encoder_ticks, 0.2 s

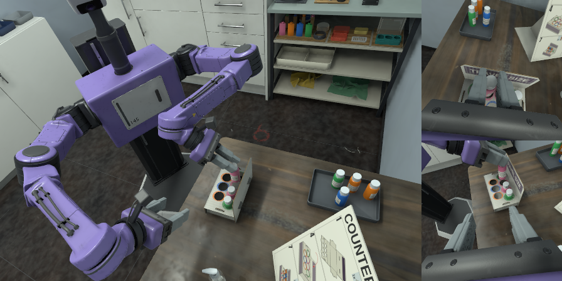R joints 114 24 60 46 30 -120 127, 590 -129 206, -31 70 -64, 91 41 0, 60. L joints 105 21 86 105 3 139 55, 548 86 152, 65 43 -62, 55 -84 -1, 21. Torso joints 554. Base. Camera 943 -143 777, -61 28 -74, 57 81 -17
3345,2325,2726,2573,2387,685,3489,60,3242,2292,3022,3243,2077,3633,2676,21,554,0,0,2048

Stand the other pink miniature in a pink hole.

3345,2326,2726,2573,2387,685,3488,60,3217,2286,3017,3240,2064,3616,2695,0,554,0,0,2048
